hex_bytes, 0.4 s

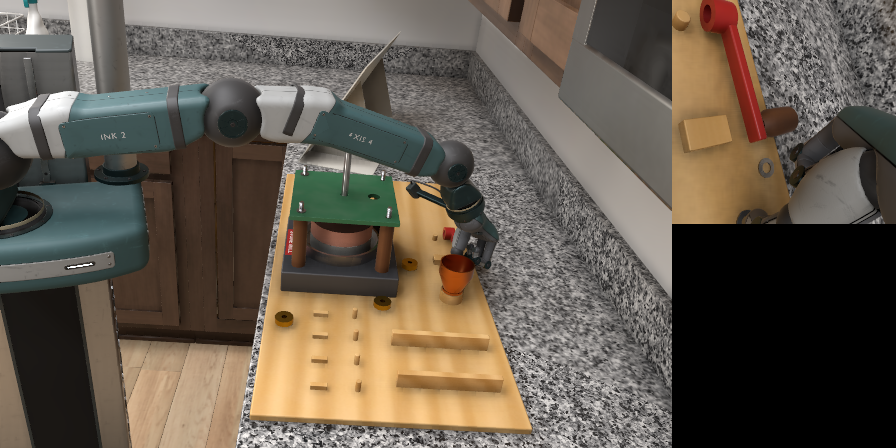R 288 620 946, -7 96 -28, 84 20 50, 0, tips 21 26 122, 21 42 64, 5 40 64. Base. Camera 1556, 4 49 87, 100 -8 0

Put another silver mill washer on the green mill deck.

7A98F67C671E7B3847FFF800800800800800800800800800800800800
